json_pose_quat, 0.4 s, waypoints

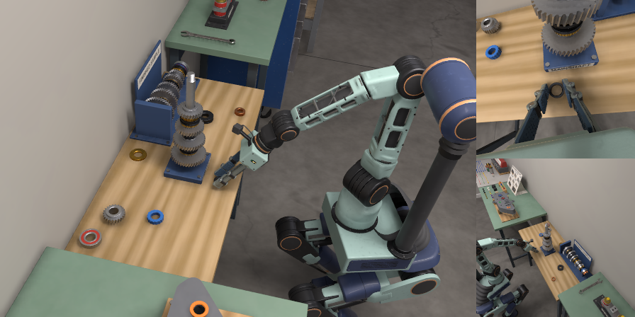R 462 -80 26, 57 -11 -81, -18 -98 0, 35. Base. Camera 639 1014 1136, -15 -72 -68, -99 12 9
{"arm": {"position": [0.462, -0.080, 0.026], "rotation": [0.028, 0.948, -0.086, 0.306], "gripper": 0.035}, "base": [0.000, 0.000, 0.000]}

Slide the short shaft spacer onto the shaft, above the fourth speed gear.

{"arm": {"position": [0.477, -0.089, 0.172], "rotation": [0.033, 0.947, -0.102, 0.304], "gripper": 0.027}}
